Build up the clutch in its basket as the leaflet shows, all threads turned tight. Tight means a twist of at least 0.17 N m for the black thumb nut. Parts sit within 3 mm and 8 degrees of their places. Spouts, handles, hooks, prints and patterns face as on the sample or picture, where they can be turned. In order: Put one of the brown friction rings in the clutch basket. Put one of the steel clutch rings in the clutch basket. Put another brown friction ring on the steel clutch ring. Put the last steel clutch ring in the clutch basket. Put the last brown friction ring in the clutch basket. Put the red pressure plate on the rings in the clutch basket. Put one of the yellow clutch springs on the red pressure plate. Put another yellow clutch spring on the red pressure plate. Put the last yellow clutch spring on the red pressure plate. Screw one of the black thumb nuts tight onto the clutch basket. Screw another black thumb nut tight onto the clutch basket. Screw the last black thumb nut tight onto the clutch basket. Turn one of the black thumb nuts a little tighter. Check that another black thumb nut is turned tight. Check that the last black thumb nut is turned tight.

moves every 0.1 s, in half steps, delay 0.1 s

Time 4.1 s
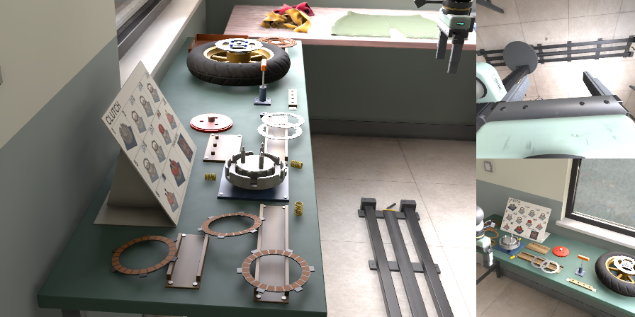C527 R630611606500600500506500600110e634527519

hold
R493498495
R485496490500500500460
R465498478500500500460
R443500463500502502460
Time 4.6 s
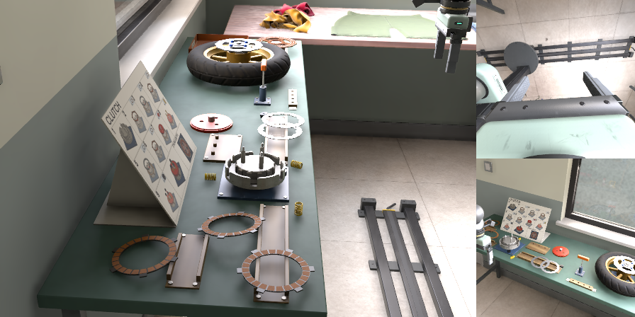C527 R627610604500600500506500600110e634527518

R425502449
R411506441502504502500
R401508439503506504500
R400508435501504504460
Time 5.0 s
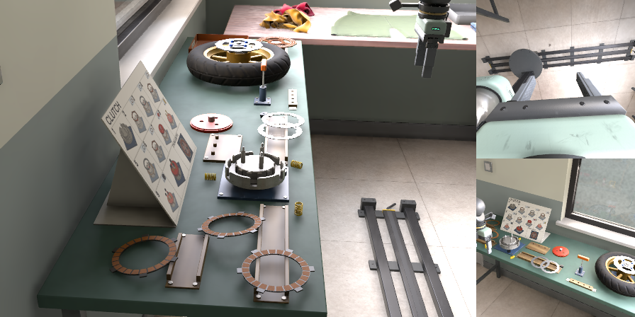C527 R609611593499600502509499600071e636525511

R401508437501504504460
R401510437503506506467
R401510437503506506500
R401510437503506506500
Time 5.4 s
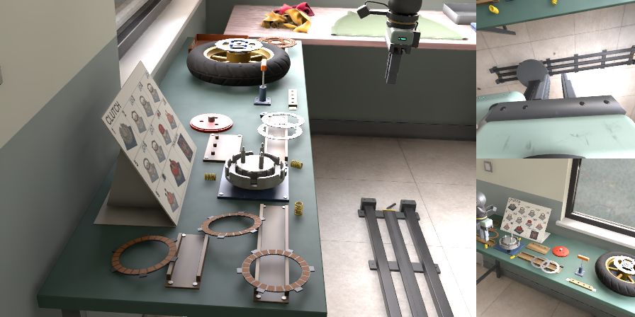C527 R587613579495600504513497599023e636524506

R401512437503508506500
R403512436501508506500
R401512437501506506500
R399512437503506508500
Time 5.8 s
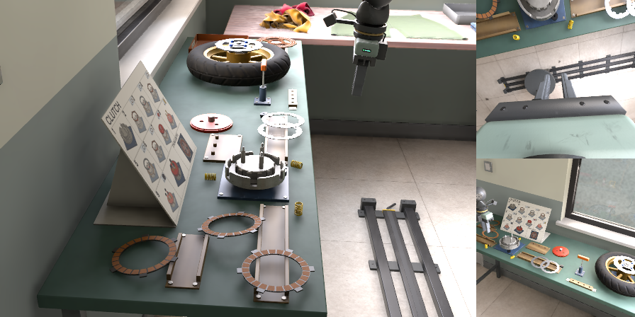C527 R565616565492600505519496598023e632525504

R401512437503508508500
R403514438503508508500
R401516439503508506500
R401514437501508506500
